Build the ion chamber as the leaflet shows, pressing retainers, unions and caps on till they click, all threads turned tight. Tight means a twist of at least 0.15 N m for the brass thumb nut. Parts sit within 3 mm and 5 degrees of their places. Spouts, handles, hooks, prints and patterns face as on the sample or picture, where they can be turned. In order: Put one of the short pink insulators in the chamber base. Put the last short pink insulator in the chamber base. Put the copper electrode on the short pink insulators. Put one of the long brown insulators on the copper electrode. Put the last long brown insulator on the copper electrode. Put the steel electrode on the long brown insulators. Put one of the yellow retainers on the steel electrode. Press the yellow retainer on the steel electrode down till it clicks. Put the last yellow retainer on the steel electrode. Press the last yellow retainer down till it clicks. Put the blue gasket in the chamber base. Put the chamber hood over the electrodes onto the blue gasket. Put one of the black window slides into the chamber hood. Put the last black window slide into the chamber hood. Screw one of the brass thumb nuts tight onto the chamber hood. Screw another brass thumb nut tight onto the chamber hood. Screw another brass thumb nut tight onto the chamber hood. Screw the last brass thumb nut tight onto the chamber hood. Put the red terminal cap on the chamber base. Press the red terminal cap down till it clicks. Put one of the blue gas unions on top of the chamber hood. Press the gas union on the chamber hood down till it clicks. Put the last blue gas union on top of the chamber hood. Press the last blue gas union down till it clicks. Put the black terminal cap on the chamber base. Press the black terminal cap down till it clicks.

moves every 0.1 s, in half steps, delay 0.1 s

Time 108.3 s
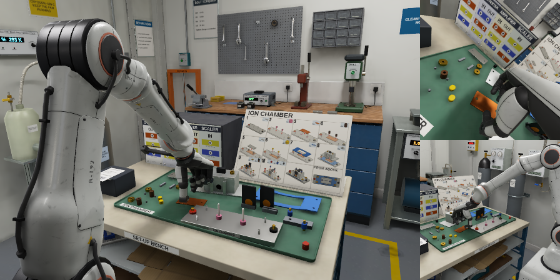C515 R476614483500600501531499595032t522530658i523603660m509562605r486557593l470556584e450496364

R499512498
R501508497t501502499i500499500
R501504497t500501498i500499498
Rt501503497i501497497
R501504497t500503499i500497500m500500499
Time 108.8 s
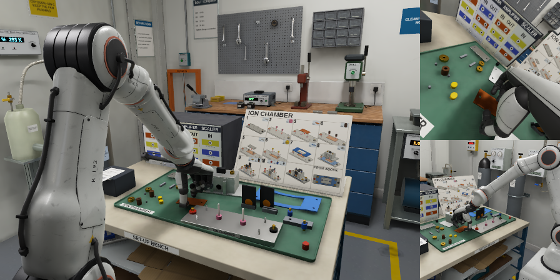C515 R476618483500600502531498595030t523531657i523602659m509562605r486557593l470556584e450497366

Rt501507498i501494499m500500496r500501497l500501497
Rt500510497i501491498m500499495r500500496l501500496
Rt500508498i501493498m500500495r500500496l501501496
Rm500500495r500500496l501501496
Rt502512496i502489495m500500496r500500496
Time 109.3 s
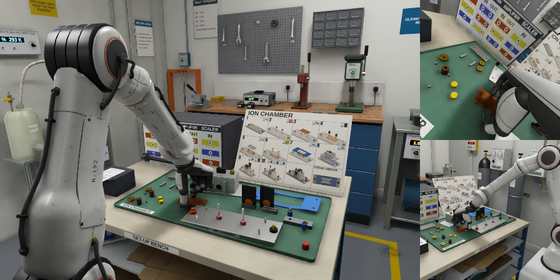C515 R476619483500600502531498595023t523535655i524598657m509561600r486557590l470556581e451497367

Ri502488495m500500496r500501496l500501497
Rt502513496m500500496r500501496l500501497
hold
Ri502487495m500500496r499501496l500501497
hold
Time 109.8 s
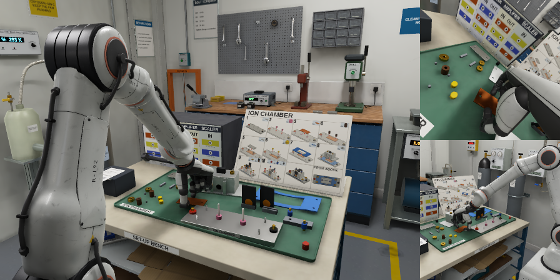C515 R476619483500600502531498595023t524536655i524598657m509562594r486558584l470558576e451497367

R501488497m500501497r499501497l500501498
R502476495
R512458486t501514495m500502498r500502499
R522446474500502500500
R536442455500504500500
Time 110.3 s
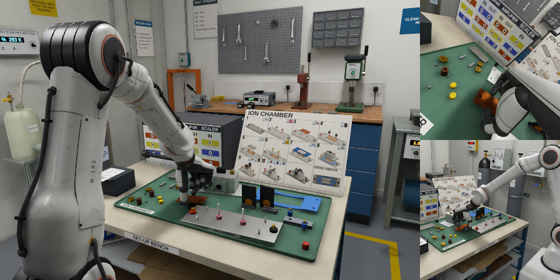C515 R477615482500600502531498595024t524536656i524598657m509563590r486559580l469559573e450496364

R547448442500506500500
R555456434500506500500
R558464431498506501500
R561468427498506501500
R560472430498508501500
